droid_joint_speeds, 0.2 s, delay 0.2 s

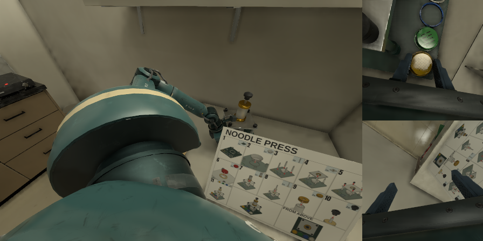R joints 132 27 -115 104 -55 79 -115, 407 -91 360, 0 0 -100, 0 100 0, 110. L joints 56 77 -90 99 -100 29 -5, 450 385 38, 43 -24 -87, -46 -89 2, 42. Torso joints 472. Base. Head 66 42. Camera 63 77 587, 30 69 -66, 92 -40 0

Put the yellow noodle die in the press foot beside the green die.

[0.00, 0.00, 0.00, 0.00, 0.00, 0.00, 0.00, 0.00, 0.00, 0.00, 0.00, 0.00, 0.00, 0.00, 0.00, 0.48, 0.000, 0.000, 0.000, 0.00, 0.00, 0.00]
